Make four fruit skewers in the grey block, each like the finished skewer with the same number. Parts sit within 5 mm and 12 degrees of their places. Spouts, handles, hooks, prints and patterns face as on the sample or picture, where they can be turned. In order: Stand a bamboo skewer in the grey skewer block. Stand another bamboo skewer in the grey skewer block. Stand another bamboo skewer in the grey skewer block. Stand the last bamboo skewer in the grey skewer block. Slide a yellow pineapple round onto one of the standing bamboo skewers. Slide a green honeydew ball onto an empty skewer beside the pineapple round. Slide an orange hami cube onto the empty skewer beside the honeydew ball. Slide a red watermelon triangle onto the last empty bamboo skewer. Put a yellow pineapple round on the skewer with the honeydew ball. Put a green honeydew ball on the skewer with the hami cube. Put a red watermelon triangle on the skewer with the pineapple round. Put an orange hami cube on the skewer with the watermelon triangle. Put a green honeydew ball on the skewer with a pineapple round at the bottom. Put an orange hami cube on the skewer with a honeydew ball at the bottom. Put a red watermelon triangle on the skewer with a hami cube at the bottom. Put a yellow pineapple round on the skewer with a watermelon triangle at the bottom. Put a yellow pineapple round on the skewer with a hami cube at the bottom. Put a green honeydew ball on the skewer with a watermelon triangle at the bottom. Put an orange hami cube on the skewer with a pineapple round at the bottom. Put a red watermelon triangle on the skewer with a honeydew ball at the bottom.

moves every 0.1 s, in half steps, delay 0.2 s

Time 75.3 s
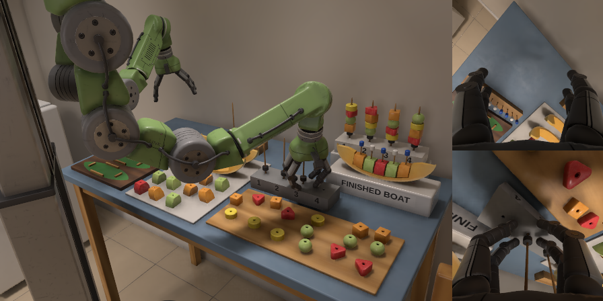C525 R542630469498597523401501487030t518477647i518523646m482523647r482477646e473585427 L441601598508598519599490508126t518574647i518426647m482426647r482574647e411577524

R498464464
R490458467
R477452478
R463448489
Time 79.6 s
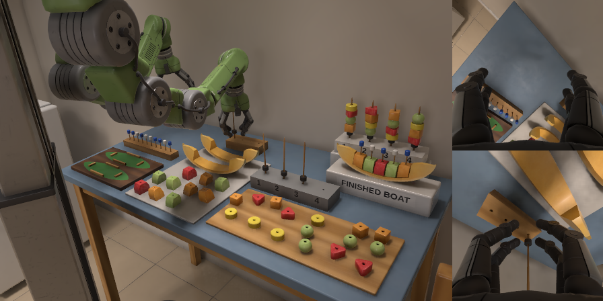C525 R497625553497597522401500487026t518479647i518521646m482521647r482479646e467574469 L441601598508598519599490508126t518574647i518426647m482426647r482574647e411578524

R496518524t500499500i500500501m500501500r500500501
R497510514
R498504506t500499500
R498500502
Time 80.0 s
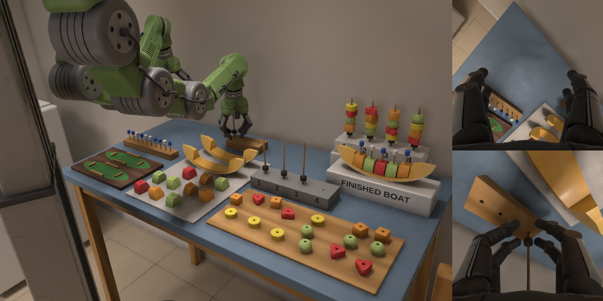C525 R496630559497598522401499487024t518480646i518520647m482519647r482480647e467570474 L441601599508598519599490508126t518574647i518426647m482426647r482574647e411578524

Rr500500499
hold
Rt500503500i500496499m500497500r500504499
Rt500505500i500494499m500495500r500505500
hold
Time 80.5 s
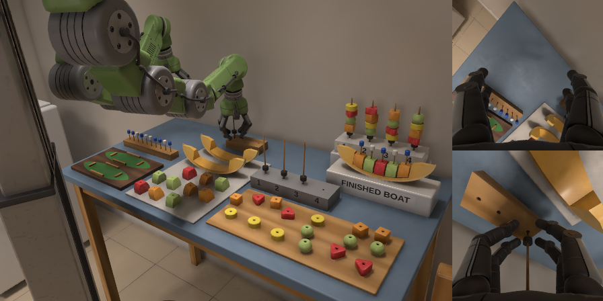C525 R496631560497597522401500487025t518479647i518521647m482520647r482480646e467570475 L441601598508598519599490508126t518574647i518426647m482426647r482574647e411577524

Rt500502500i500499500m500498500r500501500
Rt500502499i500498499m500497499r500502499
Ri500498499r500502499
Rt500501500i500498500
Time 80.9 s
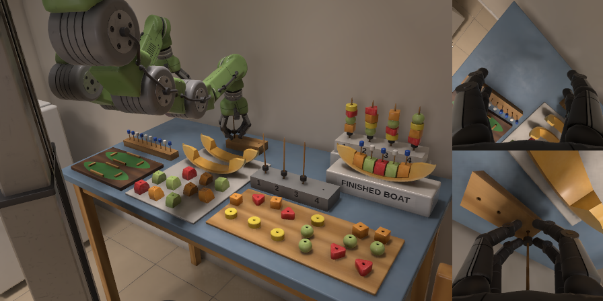C525 R496631560497597522401500487016t518484646i518516646m482516647r482484646e467570475 L441601599508598519599490508126t518574647i518426647m482426647r482574647e411577524

hold
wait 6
R500490498
R500480498
R498464496
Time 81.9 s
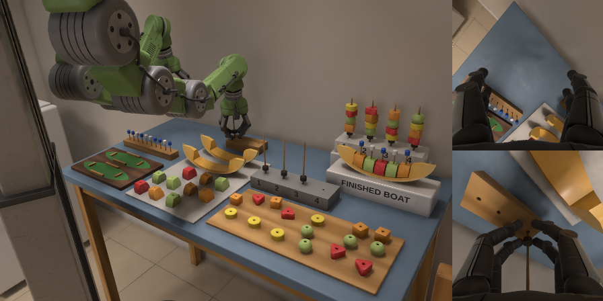C525 R496631560497597522401500487013t518485646i518514646m482516646r482484646e467570475 L441601598508598519599490508126t518574647i518426647m482426647r482574647e411577524

R500448496
R505434490
R513426479
R525422462
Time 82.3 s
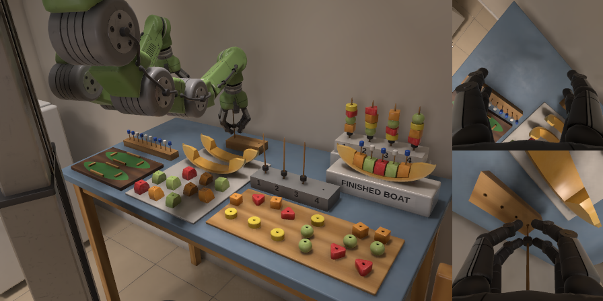C525 R496623560497597523401500487013t518485646i518514646m482516646r482484646e467568475 L441601599508598519599490508126t518574647i518426647m482426647r482574647e411577524

R536420448
R544426437
R549434427
R554444421
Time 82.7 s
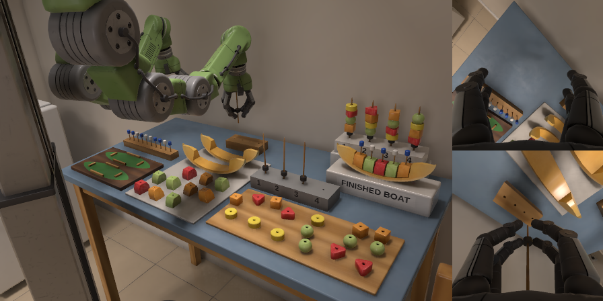C525 R501607553497597523401500487013t518485646i518514646m482516646r482484646e470566472 L441601599508598519599490508126t518574647i518426647m482426647r482574647e411577524

R554452418
R556458414
R556464410
R555472406
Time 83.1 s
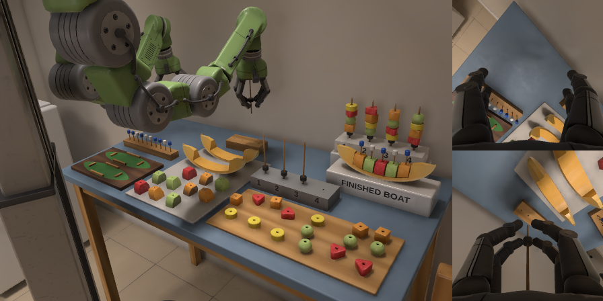C525 R513594537497597523401500487013t518485646i518514646m482516646r482484646e475564464 L441601598508598519599490508126t518574647i518426647m482426647r482574647e411577524

R555480404
R555488402
R553496401
R549504401
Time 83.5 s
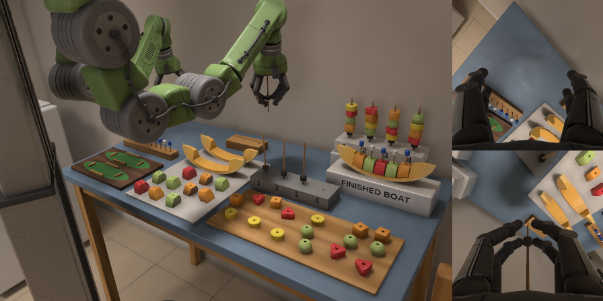C525 R525588517497597523401500487013t518485646i518514646m482516646r482484646e479562453 L441601598508598519599490508126t518574647i518426647m482426647r482574647e411577524

R547512399
R545520401
R543526403
R541534403
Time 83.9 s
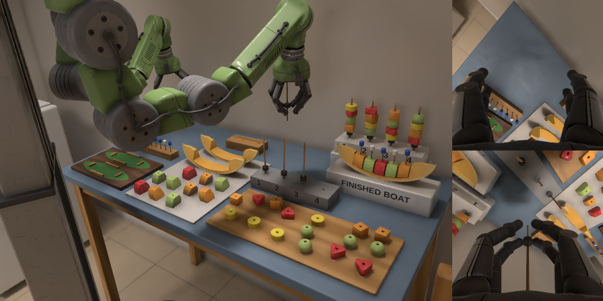C525 R537588496497597523401500487013t518485646i518514646m482516646r482484646e481561442 L441601598508598519599490508126t518574647i518426647m482426647r482574647e411577524

R539540406
R536550410
R532558416
R527562432
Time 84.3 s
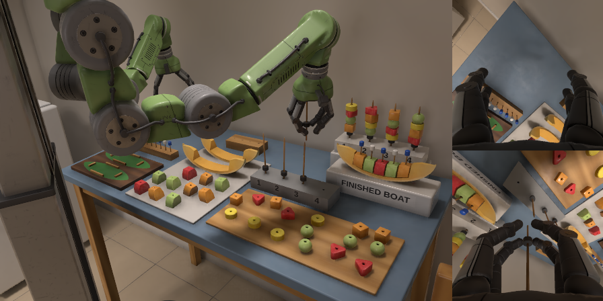C525 R546596475497597523401500487013t518485646i518514646m482516646r482484646e482564432 L441601598508598519599490508126t518574647i518426647m482426647r482574647e411577524

R522564449
R514560471
R507554490
R502542502
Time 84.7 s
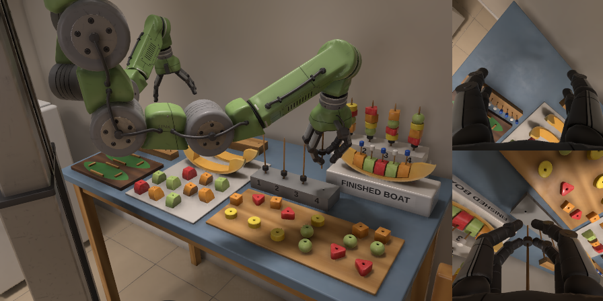C525 R553609459496597523401499487013t518485646i518514646m482516646r482484646e483571426 L441601598508598519599490508126t518574647i518426647m482426647r482574647e411578524

R497528508
R498514506
R498506504
hold
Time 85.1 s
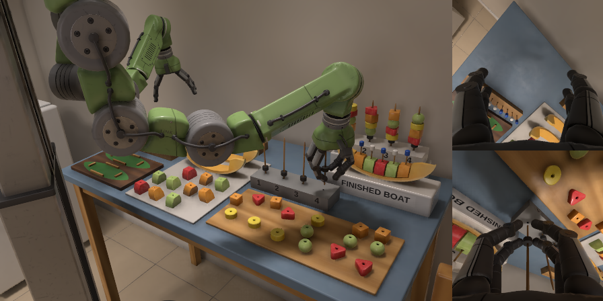C525 R554619459496597522401499487013t518485646i518514646m482516646r482484646e483576426 L441601598508598519599490508126t518574647i518426647m482426647r482574647e411578524

hold
hold
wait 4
R498506498
R498514498
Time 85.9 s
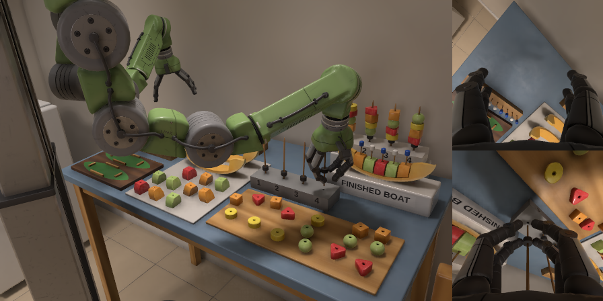C525 R553620460497597522401500487013t518485646i518514646m482516646r482484646e483576426 L441601598508598519599490508126t518574647i518426647m482426647r482574647e411578524

R498514498
R498512498
R498508498
hold
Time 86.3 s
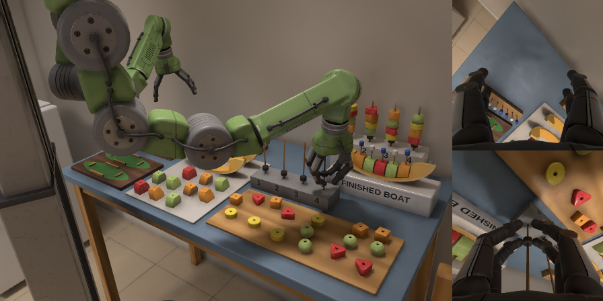C525 R553623460497597522401500487013t518485646i518514646m482516646r482484646e482577426 L441601598508598519599490508126t518574647i518426647m482426647r482574647e411578524

R498500500
hold
hold
hold
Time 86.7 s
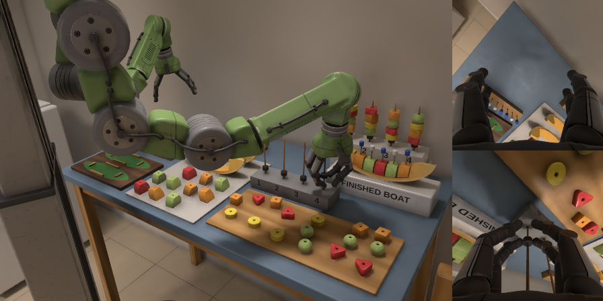C525 R553624460497597522401500487013t518485646i518514646m482516646r482484646e482578426 L441601598508598519599490508126t518574647i518426647m482426647r482574647e411578524

R498506498
R498514498
R498520498
R498520500
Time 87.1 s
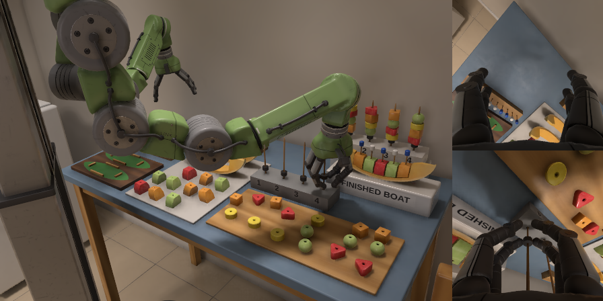C525 R553625460497597522401500487013t518485646i518514646m482516646r482484646e482578426 L441601598508598519599490508126t518574647i518426647m482426647r482574647e411578524

R500516500
R500510498
R498504498
hold
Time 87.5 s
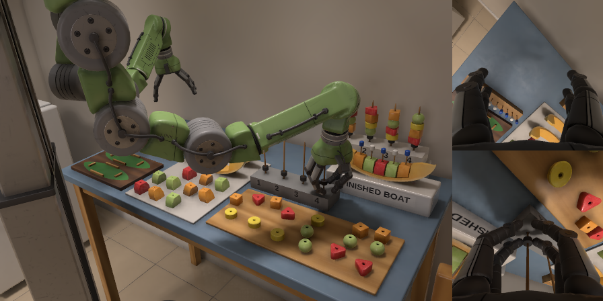C525 R553629460497597522401500487013t518485646i518514646m482516646r482484646e482580426 L441601598508598519599490508126t518574647i518426647m482426647r482574647e411578524

hold
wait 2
Rt500498500i500502500m500501500r500499500
Rt500495500i500506500m500504500r500496500
Rt500492500i500509500m500507500r500493500
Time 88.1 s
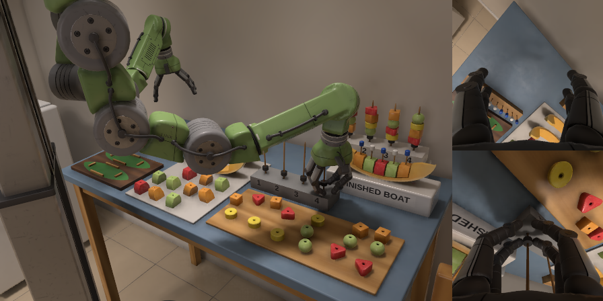C525 R553630460497597522401500487013t518485646i518514646m482516646r482484646e482580426 L441601598508598519599490508126t518574647i518426647m482426647r482574647e411578524

hold
hold
hold
R498496494
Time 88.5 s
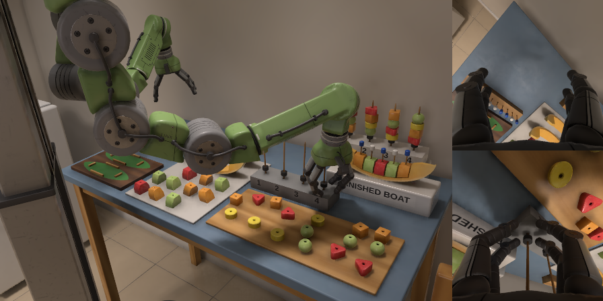C525 R553630460497597522401500487028t518477646i518522646m482522646r482478646e482580426 L441601598508598519599490508126t518574647i518426647m482426647r482574647e411578524

R501490488
R502484478
R500480470502500500500
R494482466504500500500
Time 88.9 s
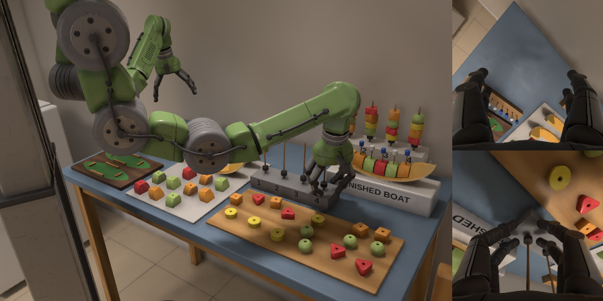C525 R554628458497597522401500487030t518477646i518523646m482523646r482477646e482580425 L441601598508598519599490508126t518574647i518426647m482426647r482574647e411578524

R487484461508500501500t500496500i500504500m500504500r500496500
R475492452512500501500t500495500i500506500m500506500r500494500
R466500446516500503500t500495500
R463504451518500503500
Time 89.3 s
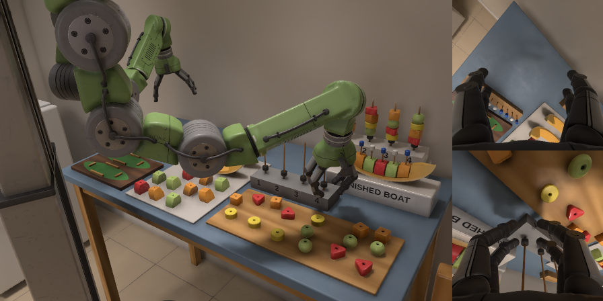C525 R552625450497596527401500487034t518475646i518525646m482524646r482475646e480579422 L441601598508598519599490508126t518574647i518426647m482426647r482574647e411578524

R469504458514500503500
R476506470508500503500
R483508485504500500500
R490506493
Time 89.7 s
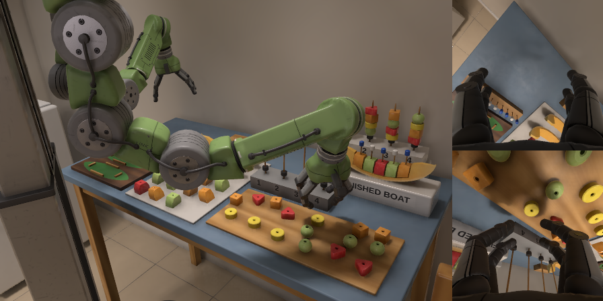C525 R545626440495593538401500488041t518471646i518529646m482528646r482471646e473582416 L441601598508598519599490508126t518574647i518426647m482426647r482574647e411577524

R498502498
hold
R498500500
hold
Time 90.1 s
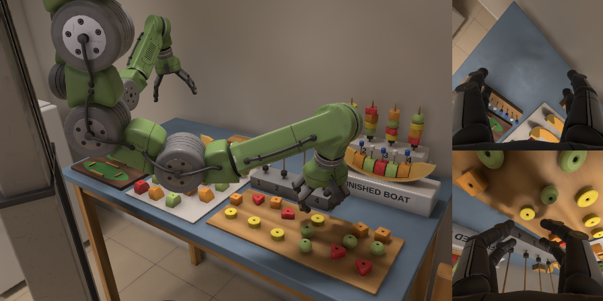C525 R544627439495592539401500488042t518471646i518529646m482529646r482471646e470583415 L441601598508598519599490508126t518574647i518426647m482426647r482574647e411578524

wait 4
R498502500
R498504502
R497510508
R497516510
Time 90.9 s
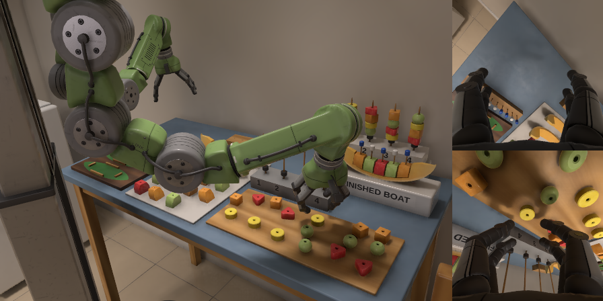C525 R543627440495592538401500488042t518471646i518529646m482529646r482471646e470583415 L441601598508598519599490508126t518574647i518426647m482426647r482574647e411578524

R497522508
R500526506
R498524504
R498520500
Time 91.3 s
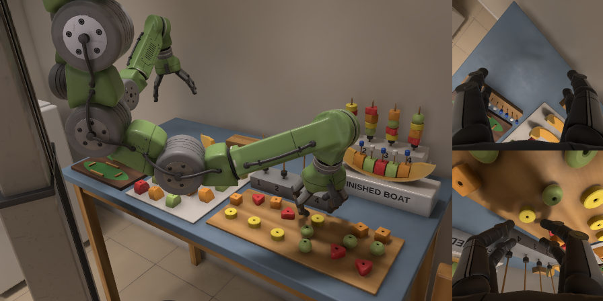C525 R543632441495592538401500488042t518471646i518529646m482529646r482471646e470585416 L441601598508598519599490508126t518574647i518426647m482426647r482574647e411578524

R498516498
R498510498t500502500i500498500m500498500r500502500
R498506498t500508500i500492500m500492500r500508500
R498504500t500511500i500489500m500489500r500511500
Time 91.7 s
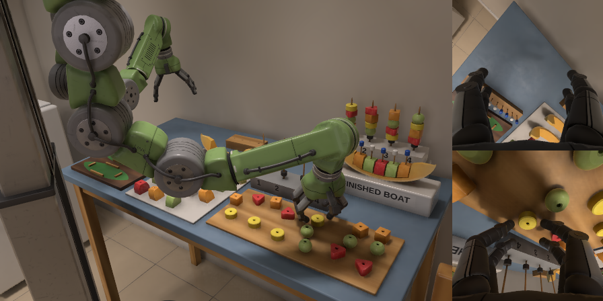C525 R543636442495592539401500487042t518471646i518529646m482528646r482471646e469586416 L441601598508598519599490508126t518574647i518426647m482426647r482574647e411578524

Rt500510500i500489500m500490500r500511500
Rt500502499i500495499m500496499r500504499
Rt500506497i500489496m500493497r500507497
Rt500510496i500484494m500488495r500511495
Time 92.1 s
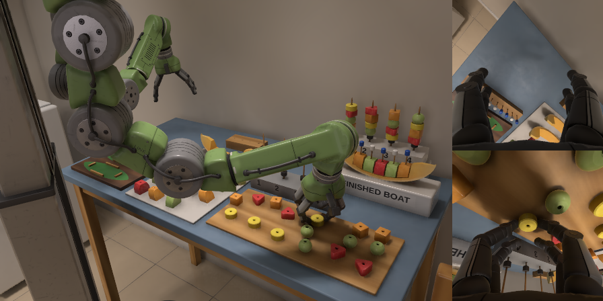C525 R543637442495592539401500488027t518479647i518523647m482518646r482482646e469587416 L441601598508598519599490508126t518574647i518426647m482426647r482574647e411578524

hold
Rt500513496i500484494m500491497r500509497
Rt500513496i500483494
hold
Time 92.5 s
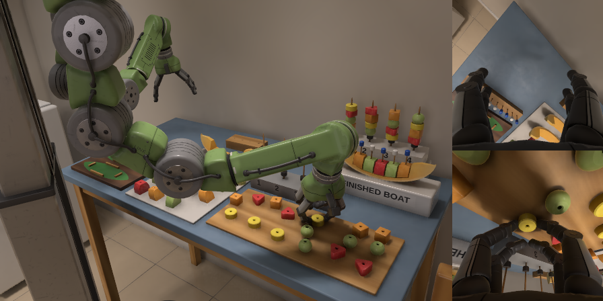C525 R543637442495592538401500488025t518479646i518521646m482508642r482492642e469587416 L441601598508598519599490508126t518574647i518426647m482426647r482574647e411578524

hold
R500492498
R498484500
R498474502
R496464506
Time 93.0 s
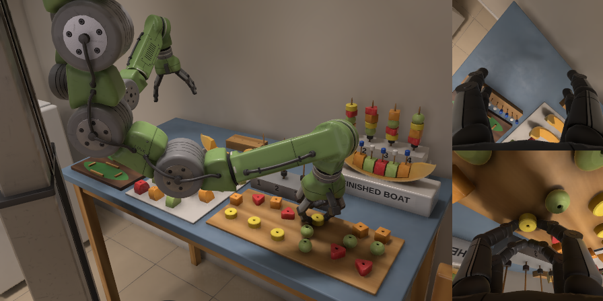C525 R543636442496592539401500488024t518480646i518521646m482507642r482493642e469586416 L441601598508598519599490508126t518574647i518426647m482426647r482574647e411578524

R491454517502504502500
R488446527500510502500
R488440535500518500500
R485440541500526500500
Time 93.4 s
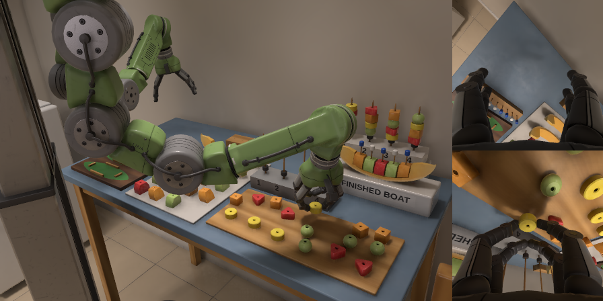C525 R542627445496592539400500490024t518480646i518521646m482507642r482493642e469585416 L441601598508598519599490508126t518574647i518426647m482426647r482574647e411578524

R487442541500532500500
R489444539502534500500
R491446539502534500500
R495446540502534500500
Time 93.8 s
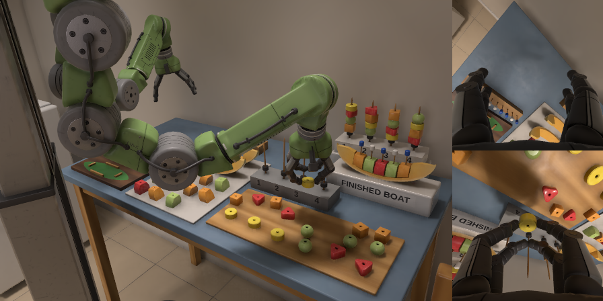C525 R540615454505592538401500511024t518480646i518521646m482507642r482493642e466584418 L441601598508598519599490508126t518574647i518426647m482426647r482574647e411578524

R497448540500532502500
R499448540500532502500
R501448540502534500500
R503450538502532500500
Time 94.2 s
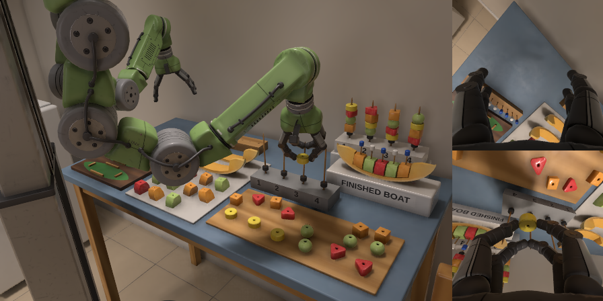C525 R539603463514592536407500536024t518480646i518521646m482507642r482493642e465583421 L441601598508598519599490508126t518574647i518426647m482426647r482574647e411578524

R507456539500528500500
R509460539500524500500
R510474531500514500500
R508488523502506500500
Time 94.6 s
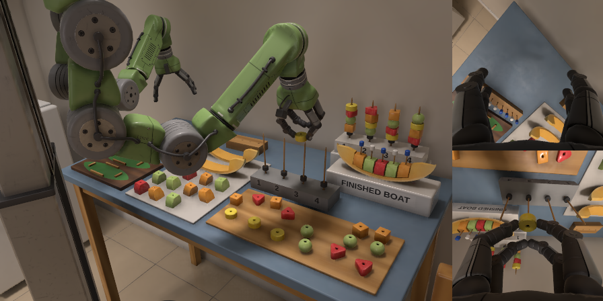C525 R541593472522592532418500557024t518480646i518521646m482507642r482493642e469580426 L441601598508598519599490508126t518574647i518426647m482426647r482574647e411578524

R505496512
R502498502
R500498498500500498500
hold
